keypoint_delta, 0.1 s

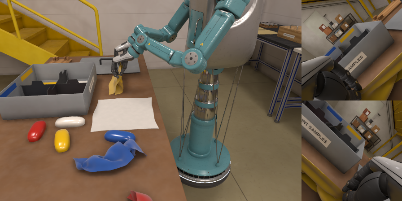R -187 411 1231, -16 99 -2, -98 -16 -9, 0, tips 14 39 125, 22 50 126, 4 48 126. L -169 412 1034, -17 99 -2, 98 17 9, 0, tips 15 -40 125, 24 -50 125, 4 -49 125. Base. Camera 510, 0 48 88, 100 0 0

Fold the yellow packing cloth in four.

R517511502491499499491498499t503521491i498488494m502493496 L516511501493498500493497500t502480492i496512495m501505498 B500500500
